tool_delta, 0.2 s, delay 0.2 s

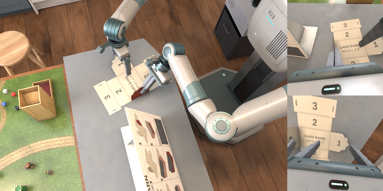R -115 1044 589, 1 100 -1, -51 2 86, 128. L -12 1043 441, -48 83 -28, -51 0 86, 2. Base. Camera 1937, -1 93 37, 100 1 0

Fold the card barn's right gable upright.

R500507539500500500500 L500500500500500500498 B500500500
